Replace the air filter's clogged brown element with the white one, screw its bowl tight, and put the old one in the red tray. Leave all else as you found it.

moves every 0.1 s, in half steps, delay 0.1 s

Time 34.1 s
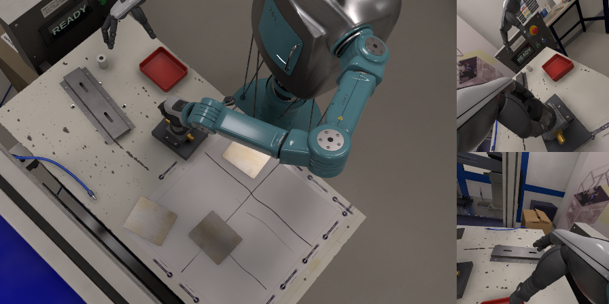C569 R457784432514588455404500470096t515488623i521606624m504606625e476768531 L491801381500600500584500445043t516483624i521424625m504424625e574738339

L500500500502430499500e496480508
L499500498502428499500
L499500498500416500500
L497500499498404501500
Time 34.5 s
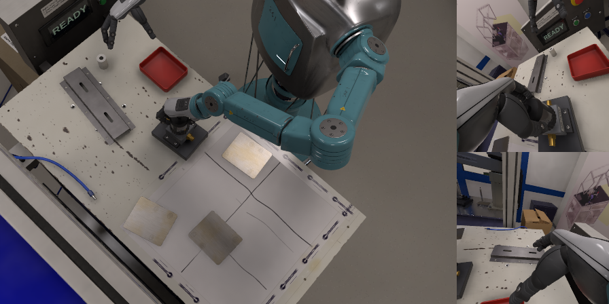C569 R457784432514588455404500470096t515488623i521606624m504606625e476767531 L491801382500600500600500493043t516482624i521424625m504424625e573731341

L497500499500398500500e439486543
L499500498500396500500
L499500498500396500500e431486561
L499500498500396500500
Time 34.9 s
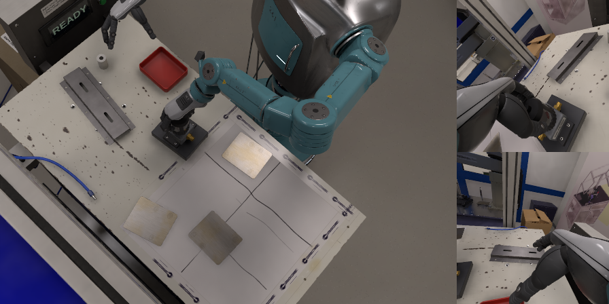C569 R457784433514588455404500470096t515488623i521606624m504606625e476768531 L491801382500600500579500561043t516483624i521424625m504424625e562729350

L499500498498396501500
L499500498498400501500e442516562
L500500500500418500500
L502500499500438500500
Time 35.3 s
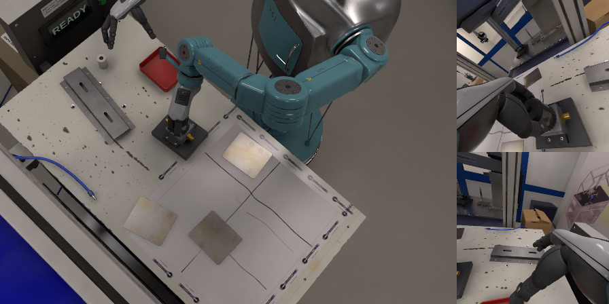C569 R457785433514588455404500470096t515488623i521606624m504606625e476768531 L491801381500600500507500600043t516483624i521425625m504424625e546731365

L502500499500466500500
hold
hold
Lt501476494i499516497m501509498
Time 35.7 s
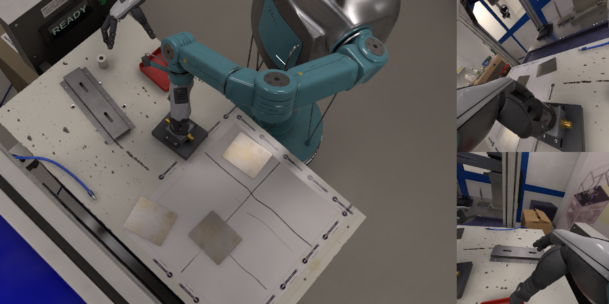C569 R457784432514588455404500470096t515488623i521606624m504606625e476768531 L491801381500600500486500599043t516483624i521425625m504424625e544732367

L500500500499500498500t500492499i500505499m500503499
Lt500501500i500499500m500499500
L500500500500504500500t500501500i500499500
L500500500501524502500t500501500i500498500m500498500
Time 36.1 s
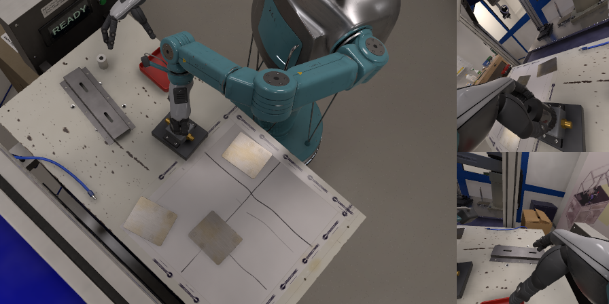C569 R457784432514588455404500470096t515488623i521606624m504606625e476768531 L491801381501600500486500599047t516485625i522423625m504423625e544732368

L500500500500548500500t500502500i500498500m500498500e523480477
L500500500500574500500t499506500i500495500m500494500
L500500500500592500500t499508500i500493500m500493500
L502502499500602500500t499505500i500495500m500495500e560490438
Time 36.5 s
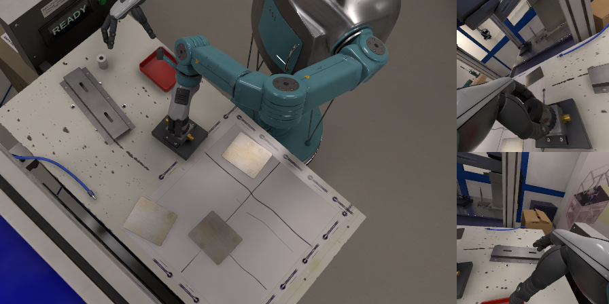C569 R457784433514588455404500470096t515488623i521606624m504606625e476768531 L491801381500600500527500596054t516489625i522419625m504419625e548729363

L502500499502604499500t500501500
L501500502502604499500t500499500e574502435
L501498502503602501500
L502500499501600502500
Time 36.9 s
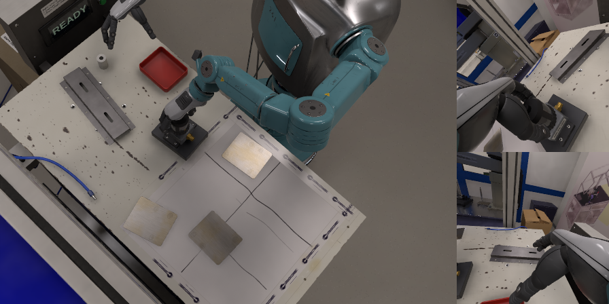C569 R457784432514588455404500470096t515488623i521606624m504606625e476768531 L491801382501600499587500550061t515491625i522416625m504416625e562729349

L501500497500598500500e557510462
L499500498502588499500e536500481
L498498501503576501500
L497498499503570501500
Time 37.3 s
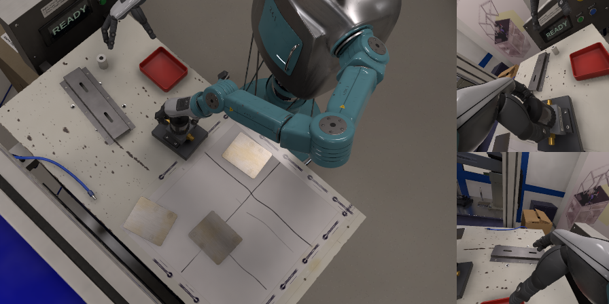C569 R457784432514588455404500470096t515488623i521606624m504606625e476768531 L491801382500600499599499484061t515491625i522416625m504416625e573730342

L497500499500570500500e504568482
L497500499500572500500e494590483
L501502497500576500500e483590494
L501500497500588500500
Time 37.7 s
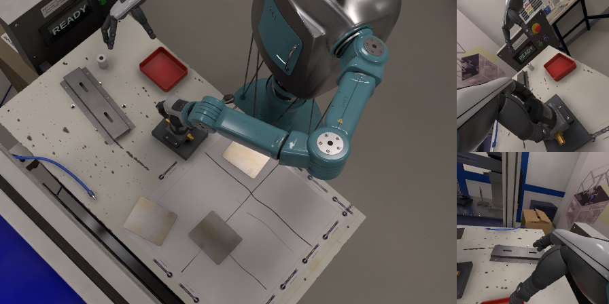C569 R457784432514588455404500470096t515488623i521606624m504606625e476768531 L491801381500600500578500437060t515491625i522416625m504416625e574742338

L501502497500600500500
L498500501500604500500
L499502503500604500500
L500500500498604501500e409498572
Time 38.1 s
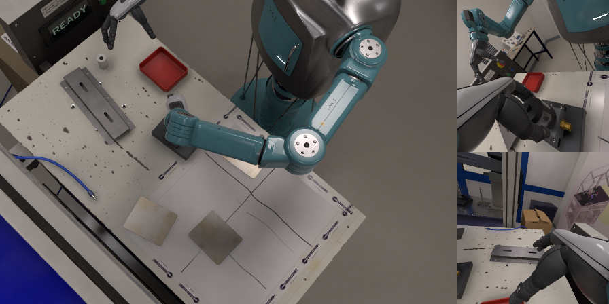C569 R457784432514588455404500470096t515488623i521606624m504606625e476768531 L491801381500600501517501401060t515491625i522416625m504416625e563754343

L500500500498600501500
L500498500497582499500e430486577
L500500500497560499500
L499498498496532499500
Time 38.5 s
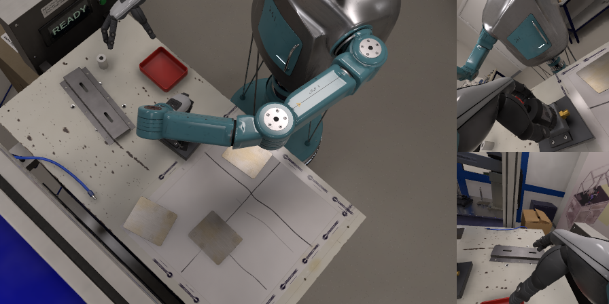C569 R457784432514588455404500470096t515488623i521606624m504606625e476768531 L491801381500600502450502414060t515491625i522416625m504416625e545753361

hold
hold
L500500500498500501500
hold
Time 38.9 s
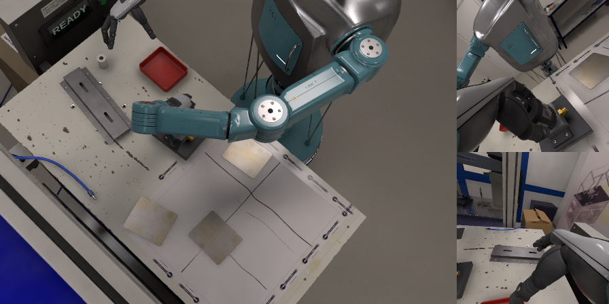C569 R457784432514588455404500470096t515488623i521606624m504606625e476768531 L491801381500600501446501416060t515491625i522416625m504416625e544753363

hold
Lt500497500i500503500m500503500
Lt500496500i500505500m500505500
Lt500496500
Lt500496500i500505500m500505500
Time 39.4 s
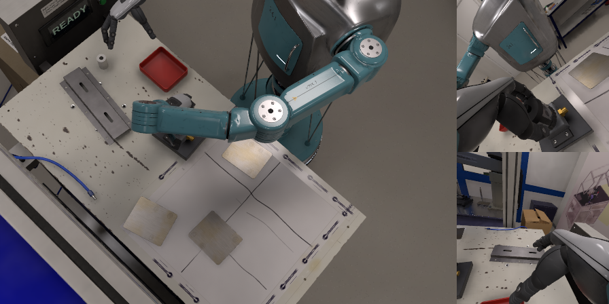C569 R457784432514588455404500470096t515488623i521606624m504606625e476768531 L491801381500600500446500416053t515488625i522420625m504420625e544753362

Lt500496500i500505500m500505500
Lt500496500i500505500m500505500
Lt500496500i500502500m500505500
Li499503500m500501500
Lt500489498i499507499m500503499
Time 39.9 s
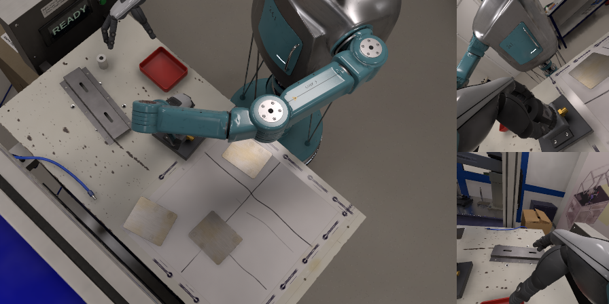C569 R457784432514588455404500470096t515488623i521606624m504606625e476768531 L491801381500600500446500416046t515485625i521424626m504424626e544753362

Lt501481497i499512498m500505498
L499500498500496500500t501480496i500513497m501506498
L500500500500476500500t501479496i500515497m501508498
L498500501500452500500
L500500500500426500500t502480496e556498433
L500500500500408500500
